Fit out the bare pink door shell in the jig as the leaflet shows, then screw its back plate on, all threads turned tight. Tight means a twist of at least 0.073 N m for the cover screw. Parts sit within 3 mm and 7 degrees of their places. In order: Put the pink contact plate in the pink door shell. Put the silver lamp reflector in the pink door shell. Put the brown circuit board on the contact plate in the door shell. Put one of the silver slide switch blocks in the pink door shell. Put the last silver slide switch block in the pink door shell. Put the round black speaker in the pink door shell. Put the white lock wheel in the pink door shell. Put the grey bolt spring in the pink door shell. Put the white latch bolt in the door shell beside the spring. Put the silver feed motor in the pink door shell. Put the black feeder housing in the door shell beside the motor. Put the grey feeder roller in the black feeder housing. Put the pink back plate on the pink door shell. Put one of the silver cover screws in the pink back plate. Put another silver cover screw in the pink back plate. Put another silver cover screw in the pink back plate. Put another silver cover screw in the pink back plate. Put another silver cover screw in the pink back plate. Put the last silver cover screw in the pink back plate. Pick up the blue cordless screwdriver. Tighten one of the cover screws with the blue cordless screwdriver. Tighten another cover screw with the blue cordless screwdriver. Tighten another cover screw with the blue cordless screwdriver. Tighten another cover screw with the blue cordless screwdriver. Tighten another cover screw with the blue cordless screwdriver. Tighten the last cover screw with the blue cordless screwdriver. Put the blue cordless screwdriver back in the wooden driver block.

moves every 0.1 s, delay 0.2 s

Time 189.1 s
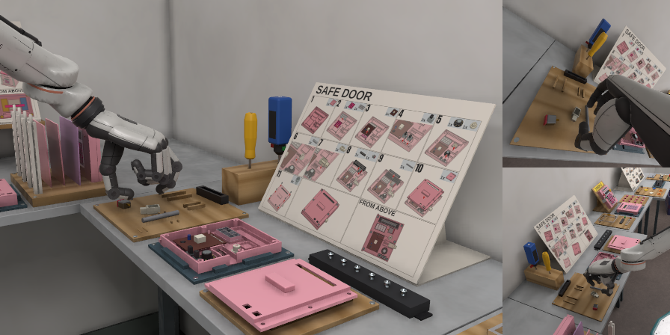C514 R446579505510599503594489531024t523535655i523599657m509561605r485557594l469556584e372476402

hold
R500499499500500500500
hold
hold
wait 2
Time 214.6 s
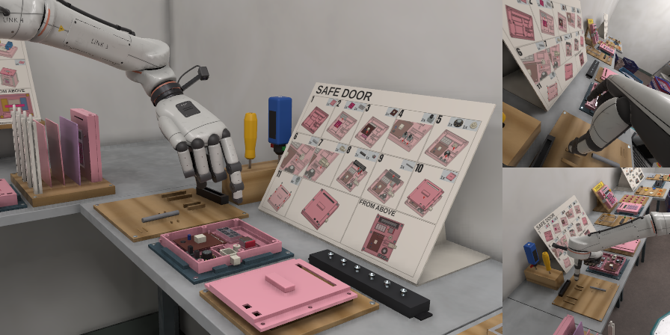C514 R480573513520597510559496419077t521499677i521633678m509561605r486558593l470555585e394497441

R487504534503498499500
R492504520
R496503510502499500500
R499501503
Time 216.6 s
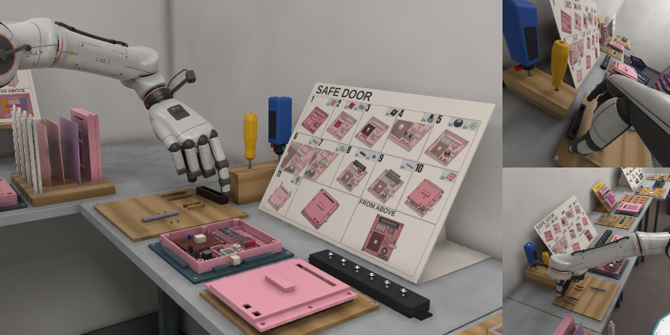C514 R477580532521597514561498421077t521499677i521633678m509561605r486558593l470555585e395509453

R501507500
R499504500
R499502500
hold
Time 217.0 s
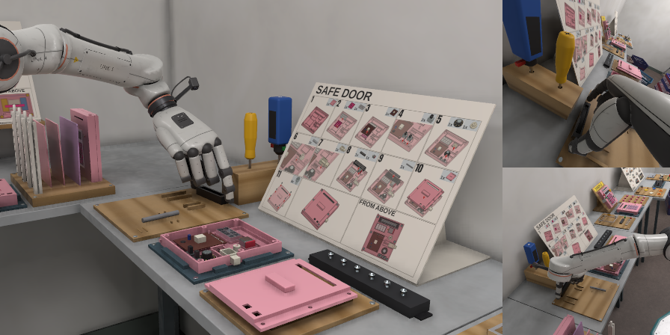C514 R477583533521597515562499421077t521499677i521633678m509561605r486558593l470555585e396509454

hold
hold
Ri500496500
Rt500506499i500491500
Rt500510499i500487500
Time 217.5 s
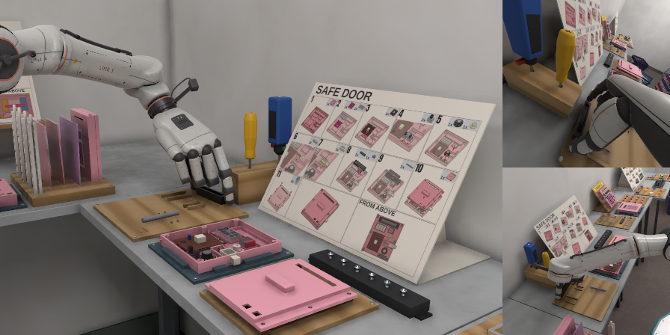C514 R477583533521597515562499421075t521500677i521630678m509561605r486558593l470555585e396510454

Rt500510500i500494500
Rt500501500
Rt500504501i500495501m500500499r500500499l500500499
Rt500508501i500490501m500500496r500500496l500500496
Rt500511500i501489500m500499495r500500496l501501496
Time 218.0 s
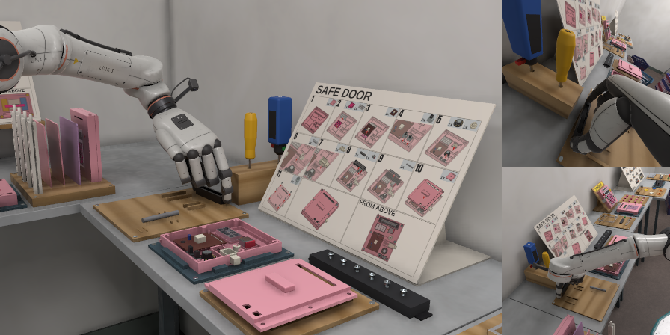C514 R477583533521597515562499421066t521506676i521624678m509561605r486558593l470555585e396510454

Rm500500495r500500496l501501496
R500497499m500500495r500500496l501501496
R500494499m500500496r500501496
R499490499m500500496r500501496l500501497
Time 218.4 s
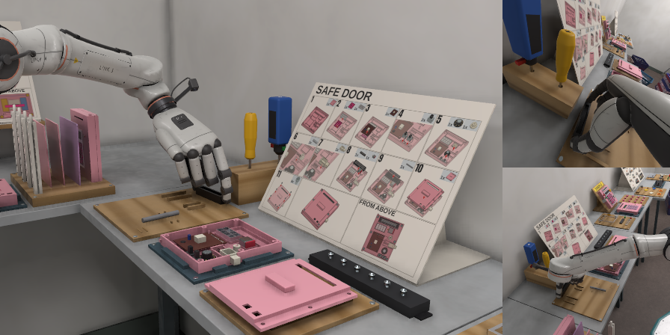C514 R477583533521597515562499421064t521506676i522623678m509561598r486558587l470557579e396510454

R499487499m500500496r500501496l500501497
R498484499t501510501m500500496r500501496l500501497
R496482498500501500500m500501496r499501497l500501497
R487484496
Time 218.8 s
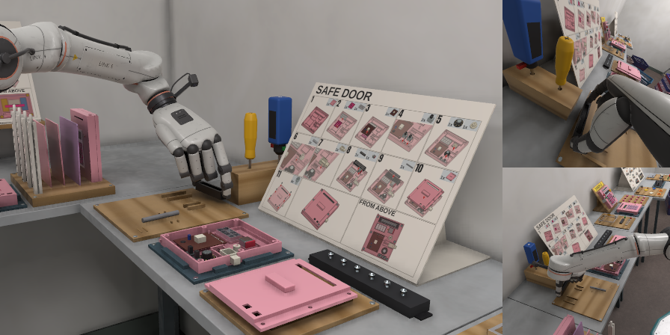C514 R477579533521597515562499421064t521506676i522623678m509561593r486558583l470558575e395509453

R477487493500502500500m500502498r499502498l500501498
R465492489500503500500
R457497486500504500500
R456502486499504500500
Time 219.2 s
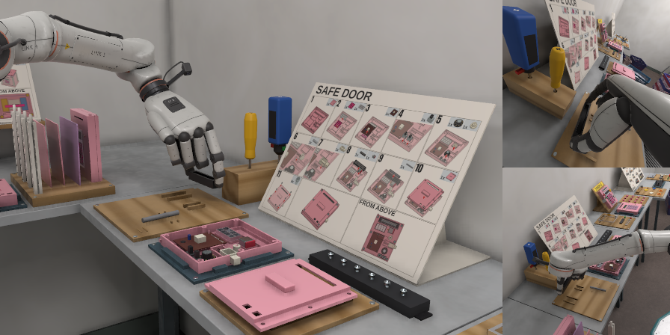C514 R470573531521596515560499420065t522506677i522622678m509563590r485560580l469559572e391503449

R460505487499503500500
R470510490499503501500
R481512493
R490514497
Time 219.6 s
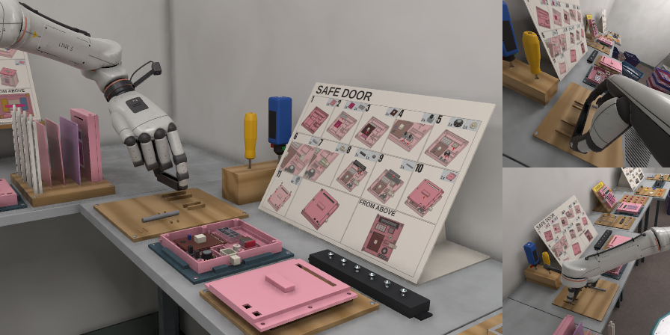C514 R452574526523596515556499417066t522506677i522622678m509564590r485561579l469559572e383496444

R497512498
R500509499
R500505499
hold
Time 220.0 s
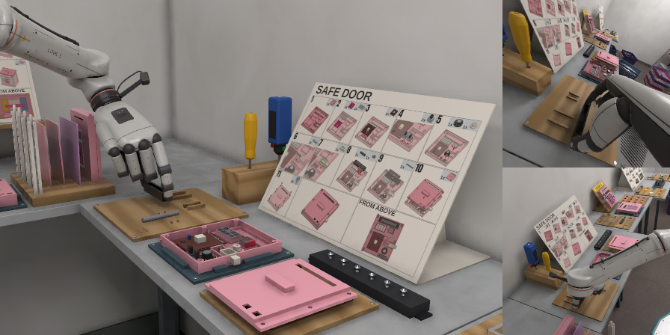C514 R448580525522597513555499416066t522506677i522622678m509564590r485561579l469559572e383496445

hold
hold
hold
hold
hold
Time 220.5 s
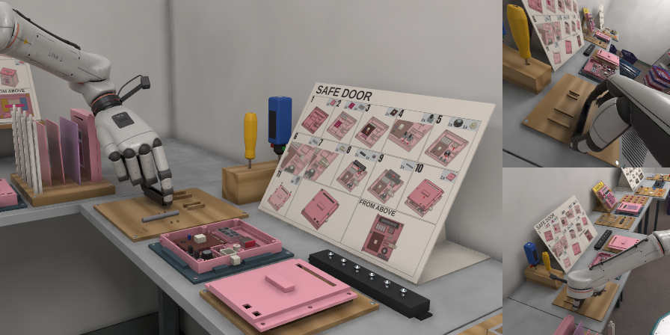C514 R448581525522597513555499416066t522506677i522622678m509564590r485561579l469559572e383496445

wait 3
R500500499
R500502499
R500503499
R500503499
hold
R499501499
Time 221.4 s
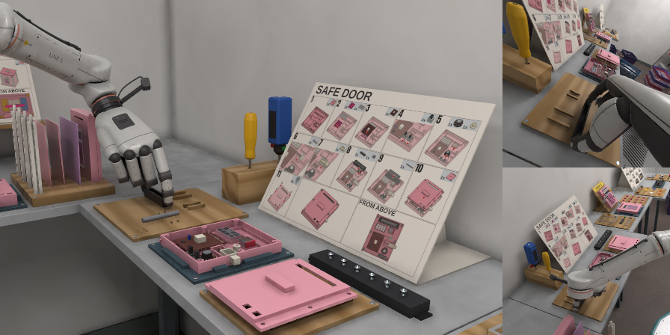C514 R448582525522597513555499417066t522506677i522622678m509564590r485561579l469559572e383497445

R499501499
R500501499
R500501499
hold
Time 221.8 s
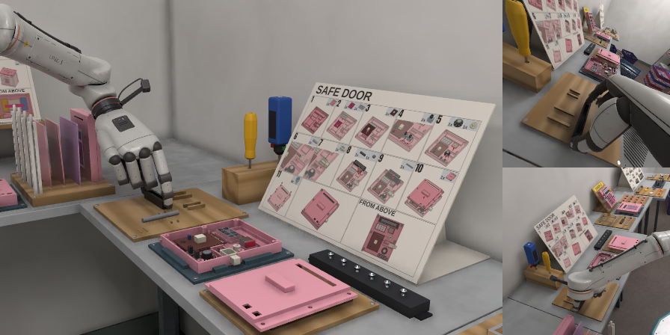C514 R448583525522597513555499417066t522506677i522622678m509564590r485561579l469559572e383497445

R500499499
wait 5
Rt500506500i500494500
Rt500501500i500499500
Rt500499500i500501500
Rt500499500i500501500
Rt500498500i500502500
Rt500498500i500503500
Rt500495500i500507500m500499505r500499502l501498503
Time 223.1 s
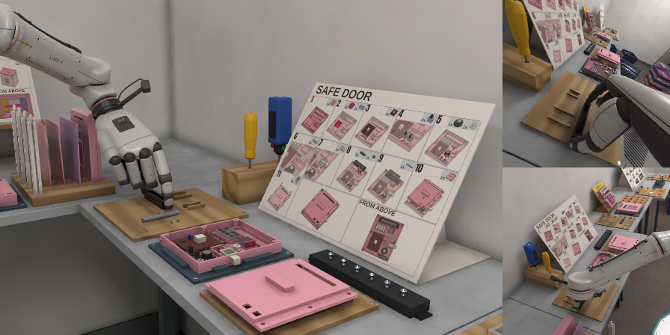C514 R448583525522597513555499417070t522503677i521626678m509564590r485561579l469559572e383497445

Rt500497500m500498509r500499505l500498505
Rt500499500m500498510r501496507l501497505
Rt500502500m500500508r500498508l501498506
R500498500m500501506r500499506l501500505
R500495499t500501500r500501505l500500504
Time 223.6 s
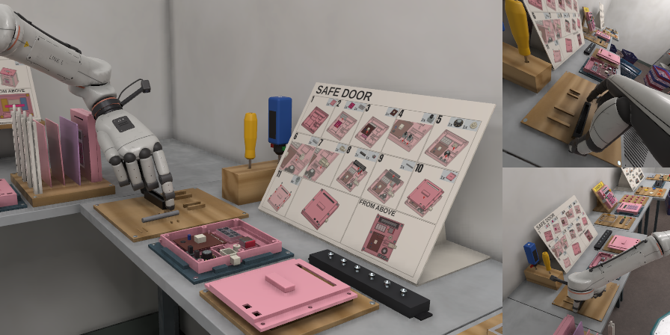C514 R448583525522597513555499417074t521500677i521631678m509561601r486557587l469556578e383497445

R499491499m500500502r500500503
R499486499r500500503l501500502
R500485500l501500502
R500491499m500500501
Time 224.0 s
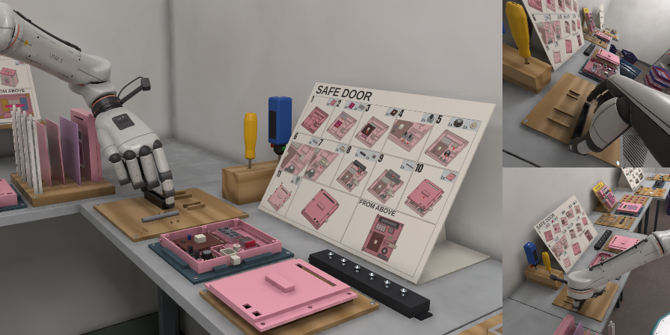C514 R448580525522597513555499416074t521501677i521631678m509562605r486557593l469556583e383496445

R500497499
hold
hold
R501493499500495500500t500504500i500495500
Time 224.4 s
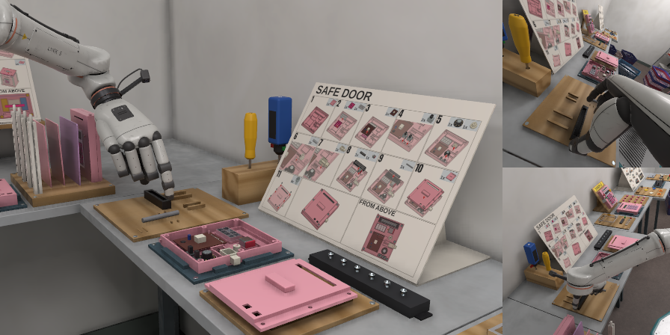C514 R448578525522597513555499416074t521501677i521631678m509562606r486557594l470556584e382496444

R501487498499489501500t500510500i500490500
R501487497498483502500t500512500i500488500
R501493497498477503500t500511500i500488500
R502496497497473503500t500510500i500488493
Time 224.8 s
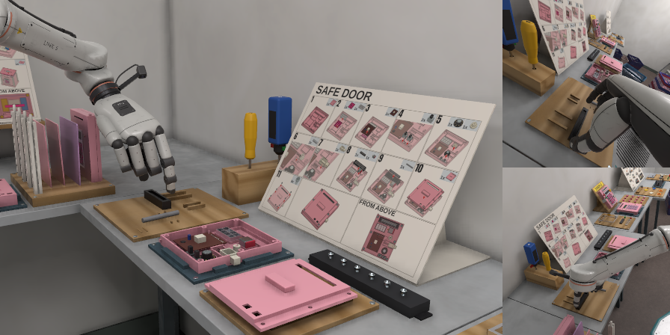C514 R449574524517597515571498429057t522512677i521619678m509562606r486557594l470556584e381492440

R502497497497470503500t500509495i500488486
R501499498496469503500t500509488i502488480
R501499498496468502500t500509484i502490487
R501499498496469501500t500504491i502490494
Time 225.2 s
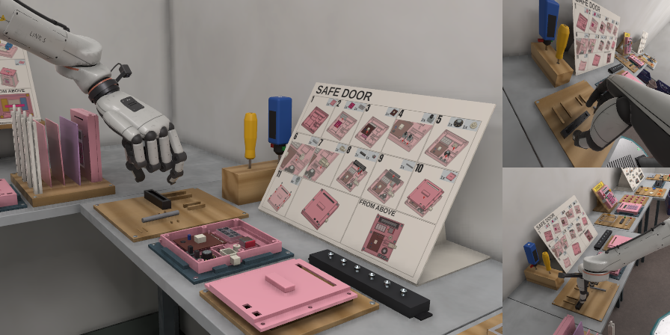C514 R449574523505599513595499468034t522526668i523601659m509562606r486557594l470556584e379485428

R500499498496469501500t501506490i501491499
R500499498496469500500t502510493i501494500
R501499498496469500500t502510495i501495500
R501500498497471499500t501508499
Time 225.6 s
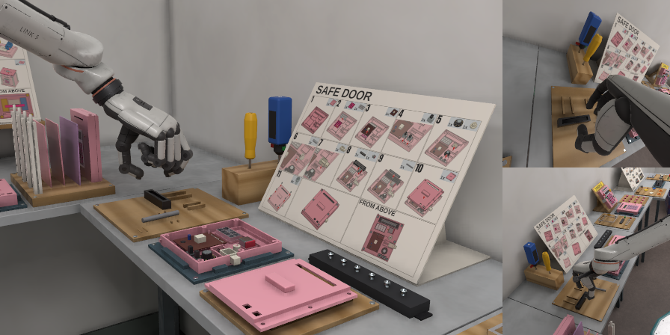C514 R449574523500600507599499511022t523534656i524592657m509562606r486557594l470556584e378481419

R500502498497474499500t501505500
R499504499498479499500t501502500
R500506499499485499500t500502500
R500506499500492499500t500500499
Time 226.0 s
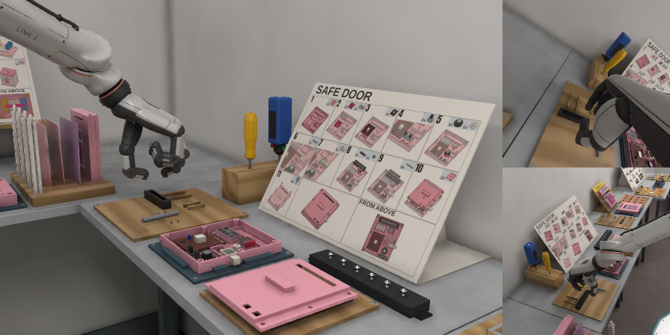C514 R449575522500600500588500548012t525542655i525589657m509562606r486557594l470556584e378479414

R500505499501497500500t500502499i500496499m500500499r500500499
Rt500502500i500499500m499500500r500499500
R500500499t500503499i500498499m500500499r500500499
Rt500501500i500501500m500500501r500500501
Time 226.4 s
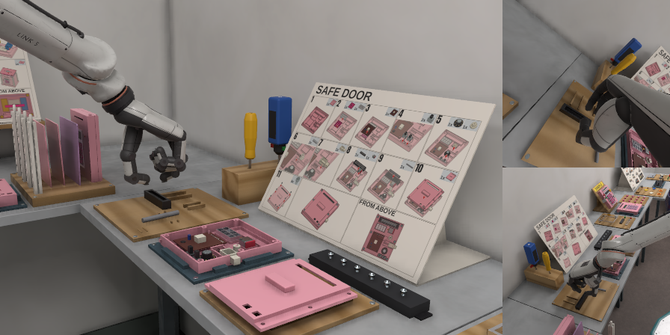C514 R449578522500600500584500555008t525545654i525587656m509562605r486557594l470556584e379479413

Rr500500501
Rr500500501
Rr500500499
Rr500500499
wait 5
R499502501
R499505503
R499509505
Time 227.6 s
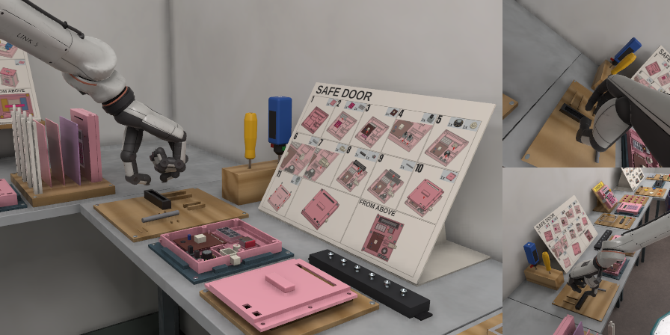C514 R449578522500600500584500555008t525545654i525588656m509562606r486557594l470556584e379479414

R499512506
R499512506
R499511504
R499508502
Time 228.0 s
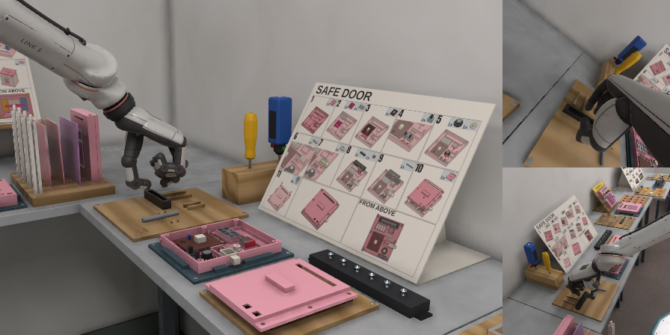C514 R449583525500600500584500555008t525545654i525588656m509562606r486557594l470556584e380481417

R500504500
R500501500
R500500499500500500500
hold
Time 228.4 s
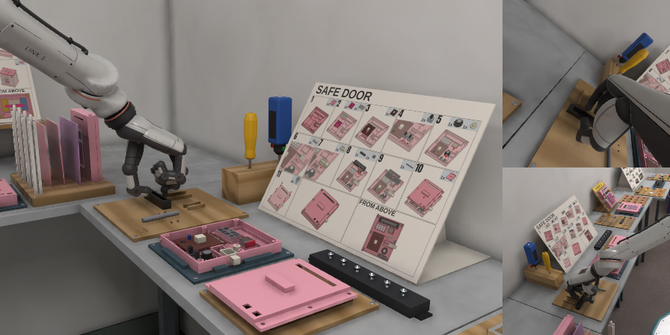C514 R449586526500600500584500555008t525545654i525588656m509562606r486557594l470556584e381481418

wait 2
Rt500505500i500496500
hold
Ri500495500
Rt500503500i501495500
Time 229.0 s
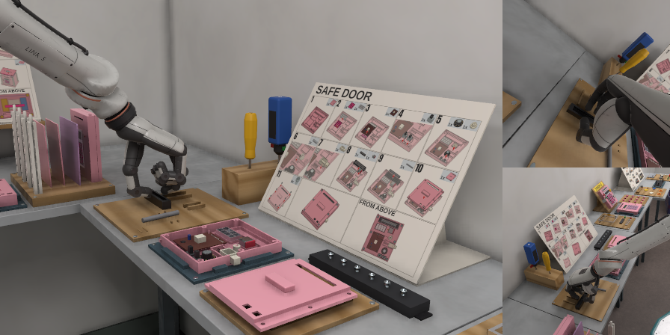C514 R449586526500600500584500555003t525549654i525585656m509562606r486557594l470556584e381481418

Rt500500499i500498499m500500499
Rt500502498i500497498m500500496r500501496l500500497
R499498499t500503497m500499495r500500496l501501496
R499495500t501505498i501496498m500500495r500500496
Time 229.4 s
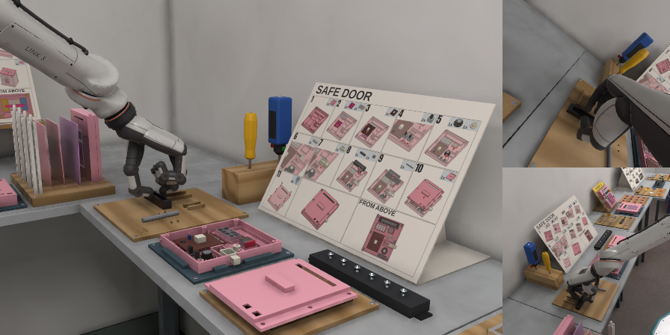C514 R449586526500600500584500555003t525548654i525584657m509562604r486557592l470556583e381481418

R500491500m500500495r500500496l501501496
R500488499t500505499m500500495r500500496
R501484498m500500496r500501496l500501497
R503482496m500500496r500501496l500501497
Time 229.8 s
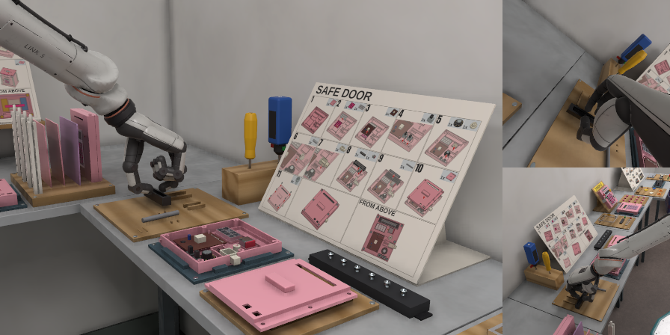C514 R449582526500600500584500555003t525548655i526584657m509561596r486557586l470557578e380481417

R509483490m500500496r500501496l500501497
R517487482t501505498m500500496r499501496l500501497
R527492472
R535497462m500502498r499502498l500501498
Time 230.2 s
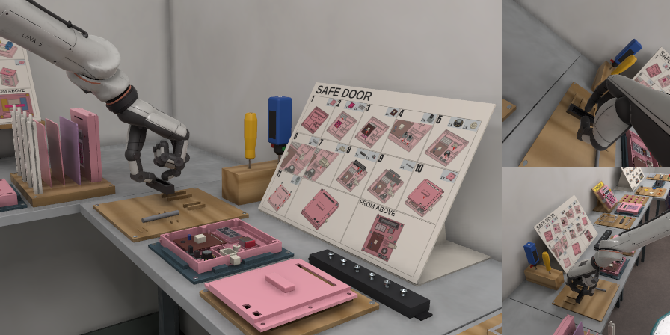C514 R453576521500600500584500555003t524549655i526584657m509562592r486558582l469559574e380479413

R541499456
R543499454
R544499454
R543499455
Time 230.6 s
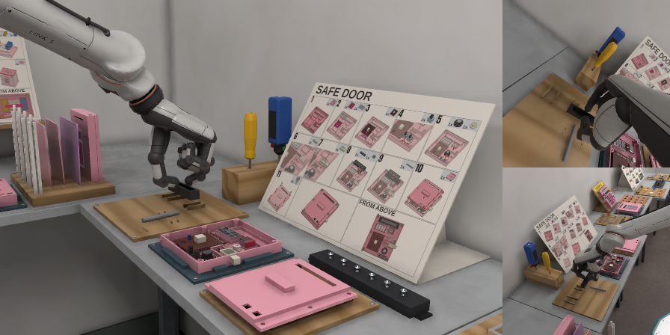C514 R470576503500600500583500555004t525549655i526584657m509563590r485560580l469560572e381478407

R544501453
R542501455
R538503459
R530506468
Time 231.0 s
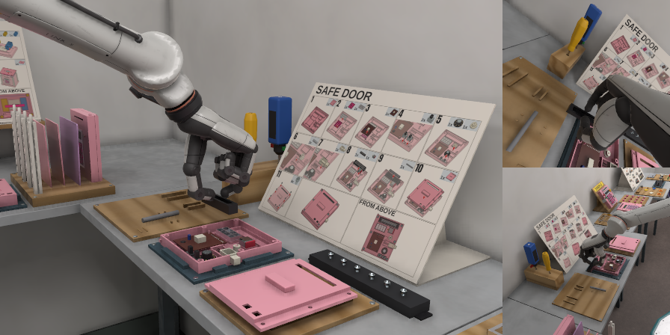C514 R491576481499600500583500555004t525549655i526584657m509563590r485560580l469560572e385478404

R521509478
R511511488
R504511494
R500508499
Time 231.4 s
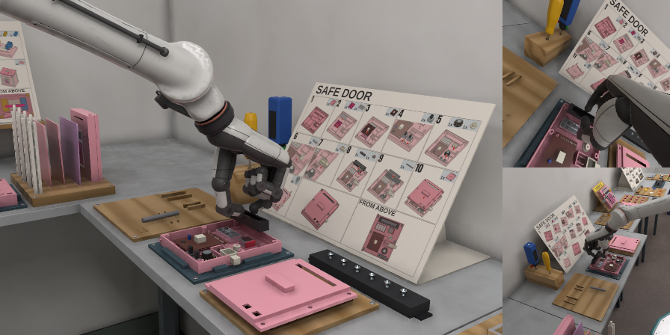C514 R499581473499600500583500555004t525549655i526584657m509563590r485560580l469560572e390479403

R499504500
hold
hold
hold
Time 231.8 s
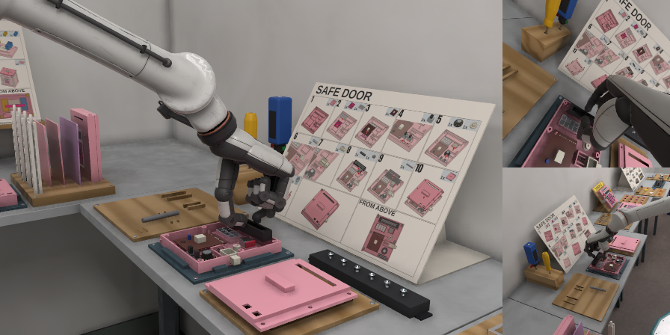C514 R499582472500600500584500555004t525549655i526584657m509563590r485560580l469560572e391480403

hold
hold
hold
R499499501
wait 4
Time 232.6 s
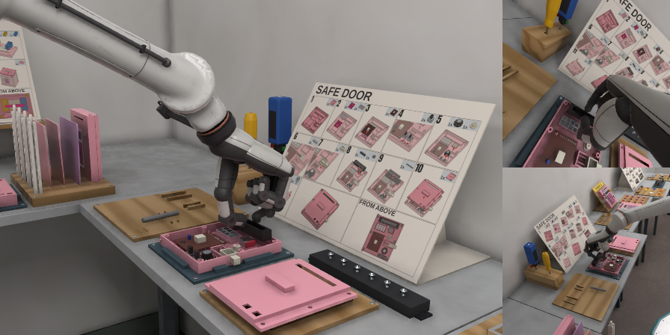C514 R499582473500600500584500555004t525549655i526584657m509563590r485560580l469560572e391480404

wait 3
R500499499499500500500
R500500498498501500500
R500500498497501500500
R500500499
R500501500499500500500
R499503500
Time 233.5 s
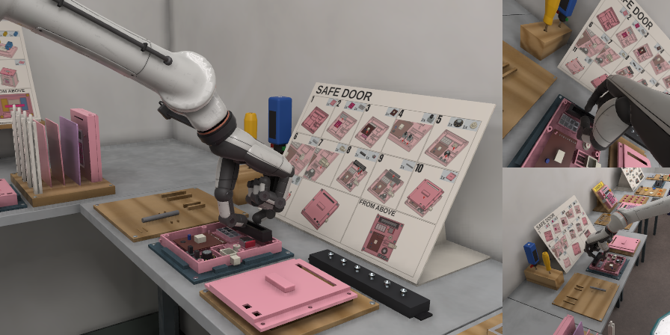C514 R499583472500600497584502554004t525549655i526584657m509563590r485560580l469560572e391480404

R499503500
R499502500
R498501501
R498501501502501501500
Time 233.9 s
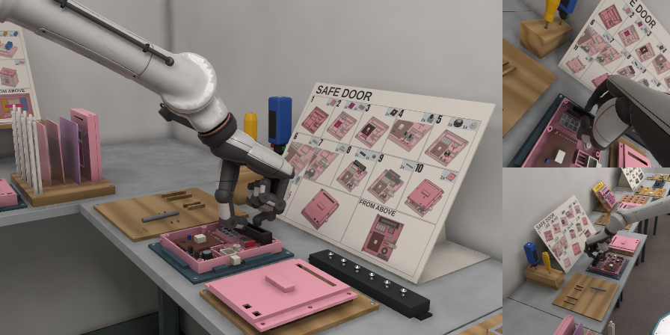C514 R499584472500600496584502554004t525549655i526584657m509563590r485560580l469560572e392480405

R499502499505501504500
R501502498505500504500
hold
hold
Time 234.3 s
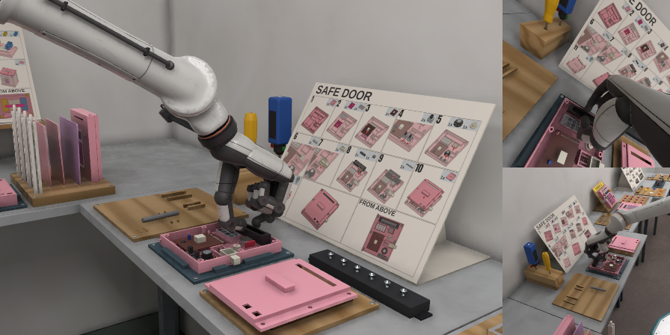C514 R499585472496600501584503554004t525548655i526584657m509563590r485560580l469560572e393481404

hold
Rt500503499i500498499
Rt501500500i500499500
Rt500499500i500501500
Rt500498500i500502500
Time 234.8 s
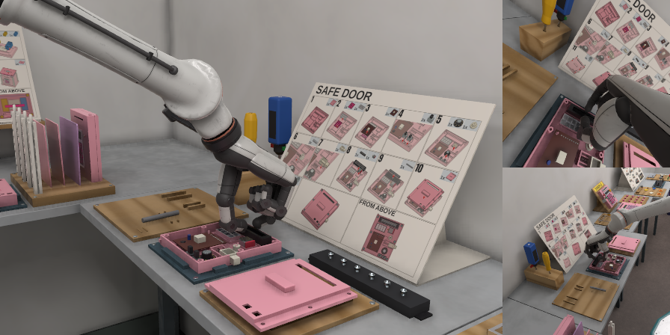C514 R499585472495600502584503554004t525548655i526584657m509563590r485560580l469560572e393481404

Rt500498500i500503500
hold
hold
hold
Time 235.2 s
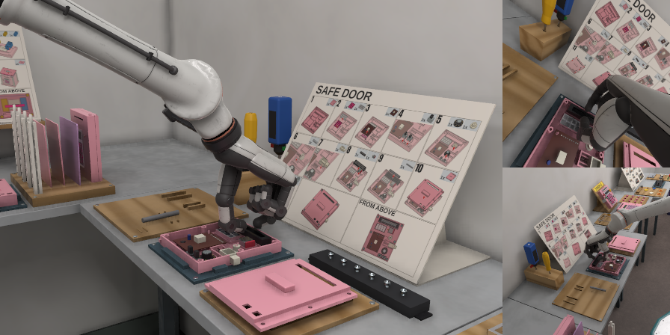C514 R499585472495600502584503554008t525546655i525586657m509563590r486560580l468560572e393481404

hold
Ri500501501
Ri499501501r501500500l499500500
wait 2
R499497499
R499493500i500502501r499500500l501500500
R497488501500497500500i500501500m500499503r499499502l501500502
R495486502500495500500m500499508r500496505l502496504
R497490502i500499499m500498510r500498508l501498504
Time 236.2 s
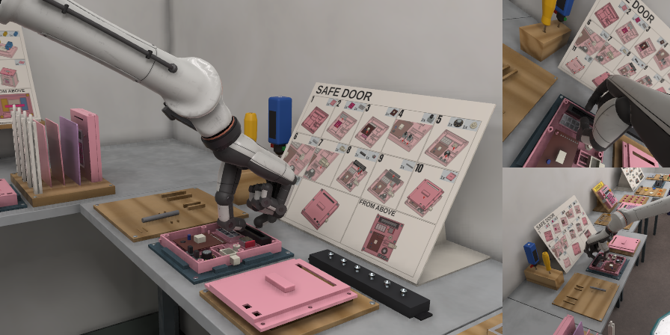C514 R499583473495600501583503555008t525546655i525588657m509563591r486560581l468560573e392480404

Rm500500509l501498507
Rt499500500m499500507r500500504l501499506
Rm499500503r500500503l500500504
R498499500500498500500t499503499i500497500m500500503r500500505l501500504
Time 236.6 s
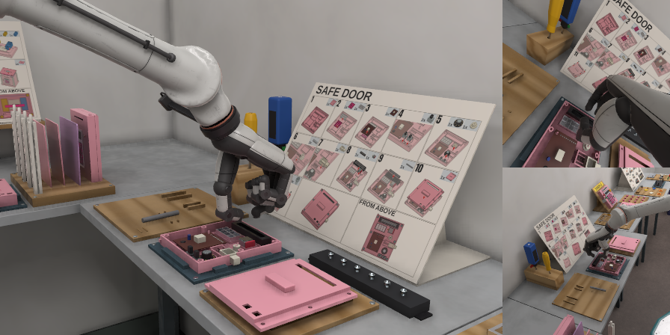C514 R498580473495600501582503557007t525546655i525587657m509562602r486557589l469556581e391480403

R491495505500491499500t500503499i500498499
R484492510501483499500t501508497i501492497m500501498r500500499l501500499
R478493514501476499500t501500500i500499500m500501501r500500501l500499500
R475498516500472500500t501504498i501495498m500500499r500500499l500500499
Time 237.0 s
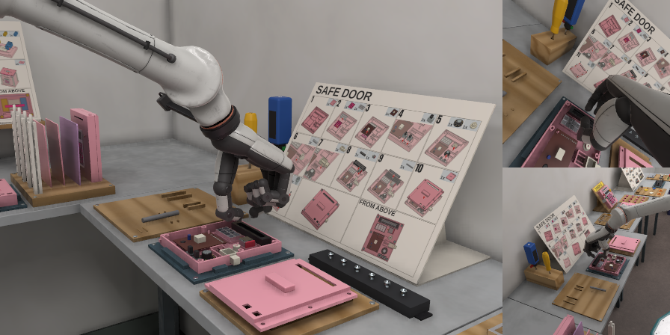C514 R496579475496600501576502565003t524549654i525585656m509561605r486557593l470556584e390480403

R473500518500469500500t500497501i500501501m500500502r500500502l500500501
R471501519501467500500t500503499i501496499m500500499r500500499l501500499
R470500519501467501500t499498502i499502502m500500502r500500501l500500501
R470500519501467501500l500500501
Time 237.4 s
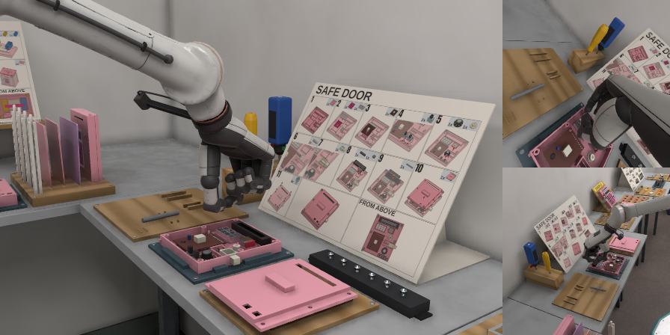C514 R483579483499600498535502594000t525551653i526582655m509562604r486557593l470556584e392480404

R469501520501466501500
R470501519502467501500
R471501519501467501500
R471501519501467501500
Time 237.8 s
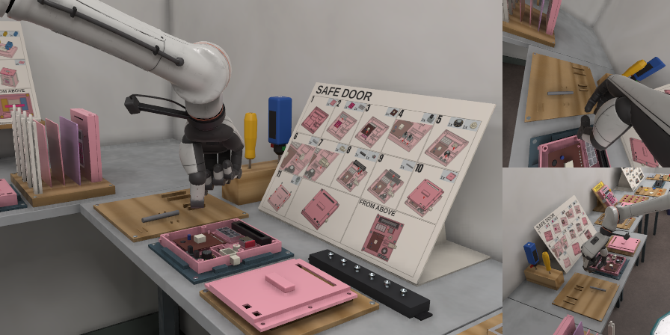C514 R472579491501600498491502600001t524550655i525583657m509562606r486557593l469556585e397483409

R474502516501472502500
R479503512500477502500
R485503508500484502500
R491503505500491501500
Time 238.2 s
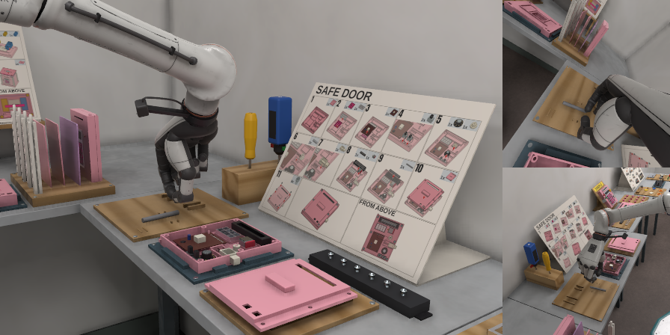C514 R461579498501600500448501585001t524550655i525583657m509562606r486557593l469556585e402487416

R496502502500496501500
R498501500
hold
hold
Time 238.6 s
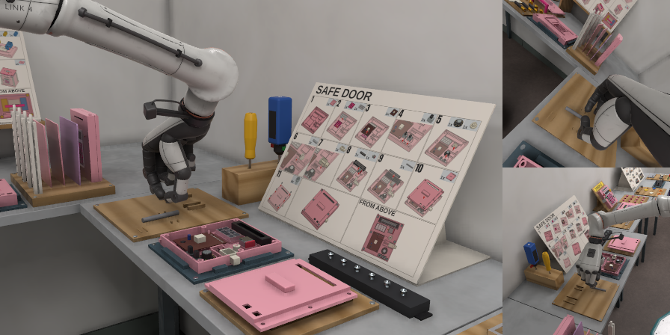C514 R458581501501600500437500578001t524550655i525583657m509562606r486557593l469556585e403488418

hold
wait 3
R498501499
R496504499
R493509499
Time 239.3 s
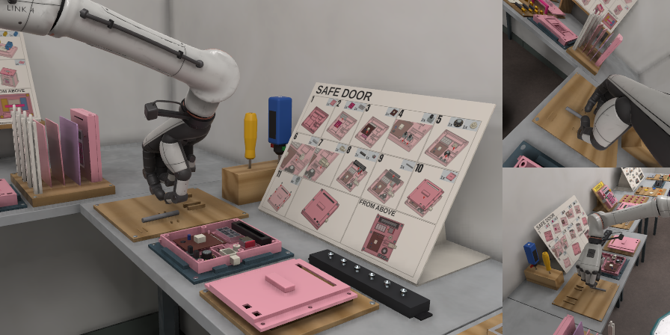C514 R458581501500600500438500578001t524550655i525583657m509562606r486557593l469556585e403488418

R492512499
R493512499500501500500
R495511498
R497508498
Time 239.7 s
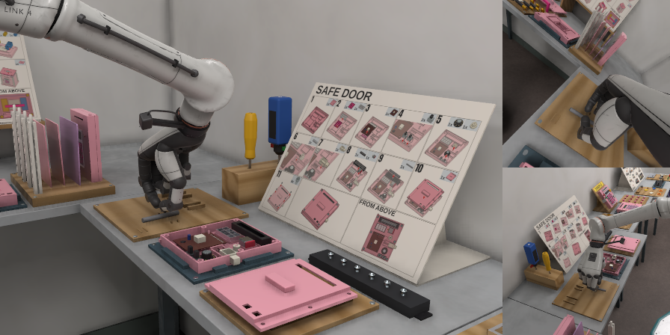C514 R455587500500600500438500579001t524550655i525583657m509562606r486557593l469556585e403488418

R499504500
R499501500
hold
hold
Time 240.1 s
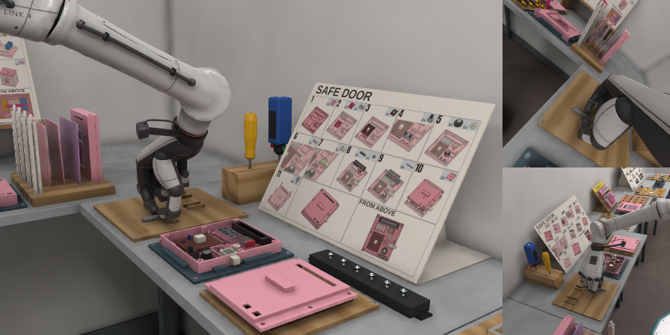C514 R454589500500600500438500579001t524550655i525583657m509562606r486557593l469556585e403488418

hold
Rt500506500i501495500
hold
Rt500505500i500495500
Rt500499500i500499500
